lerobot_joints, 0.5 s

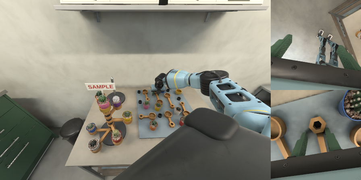R joints 98 57 -106 66 -97 53 44, 572 -530 24, 23 -13 -96, -49 -87 0, 42. L joints 25 125 14 115 130 -91 43, 334 396 420, 0 0 -100, 26 -97 0, 110. Torso joints 462. Base. Head -32 40. Camera 150 -45 589, 65 -41 -64, -53 -85 0
{"right_j1.pos": 98.3, "right_j2.pos": 56.9, "right_j3.pos": -105.6, "right_j4.pos": 65.6, "right_j5.pos": -96.7, "right_j6.pos": 53.2, "right_j7.pos": 44.0, "right_grip.pos": 38, "left_j1.pos": 25.4, "left_j2.pos": 125.2, "left_j3.pos": 13.9, "left_j4.pos": 114.8, "left_j5.pos": 130.2, "left_j6.pos": -91.5, "left_j7.pos": 43.0, "left_grip.pos": 100, "t1.pos": 462.3, "forward.pos": 0.0, "left.pos": 0.0, "turn_left.pos": 0.0, "pan.pos": -32.1, "tilt.pos": 40.0}

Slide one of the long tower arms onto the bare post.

{"right_j1.pos": 98.1, "right_j2.pos": 57.1, "right_j3.pos": -105.4, "right_j4.pos": 65.5, "right_j5.pos": -96.3, "right_j6.pos": 52.9, "right_j7.pos": 43.6, "right_grip.pos": 0, "left_j1.pos": 25.4, "left_j2.pos": 125.2, "left_j3.pos": 13.9, "left_j4.pos": 114.8, "left_j5.pos": 130.2, "left_j6.pos": -91.4, "left_j7.pos": 43.0, "left_grip.pos": 100, "t1.pos": 462.3, "forward.pos": 0.0, "left.pos": 0.0, "turn_left.pos": 0.0, "pan.pos": -32.1, "tilt.pos": 40.0}
